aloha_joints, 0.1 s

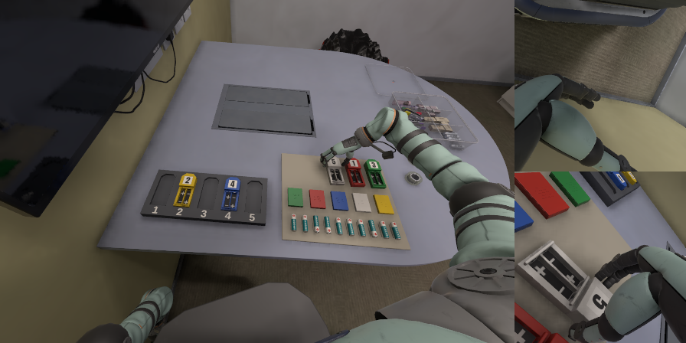R joints 30 63 -19 68 -104 91 70, 479 -433 777, -1 0 -100, 28 96 0, 55, tips 13 6 105, 18 73 105, 4 73 105. L joints 24 1 -1 11 11 -89 1, 109 304 469, -80 60 -5, 9 19 98, 81, tips 13 10 103, 18 -89 104, 3 -90 105. Torso joints 214. Base. Head -17 46. Camera 151 -26 1326, 54 -20 -81, -29 -96 5
[0.427, 0.016, -0.015, 0.190, 0.188, -1.546, 0.011, 1.00, 0.013, 0.010, 0.103, 0.018, -0.089, 0.104, 0.003, -0.090, 0.105, 0.519, 1.094, -0.330, 1.193, -1.815, 1.587, 1.228, 0.68, 0.013, 0.006, 0.105, 0.018, 0.073, 0.105, 0.004, 0.073, 0.105, 0.214, 0.000, 0.000, 0.000, -0.300, 0.799]

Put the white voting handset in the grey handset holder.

[0.427, 0.016, -0.015, 0.190, 0.188, -1.546, 0.011, 1.00, 0.013, 0.010, 0.103, 0.018, -0.089, 0.104, 0.003, -0.090, 0.105, 0.520, 1.094, -0.331, 1.193, -1.816, 1.586, 1.228, 0.63, 0.013, 0.009, 0.105, 0.018, 0.070, 0.105, 0.004, 0.070, 0.105, 0.214, 0.000, 0.000, 0.000, -0.299, 0.799]
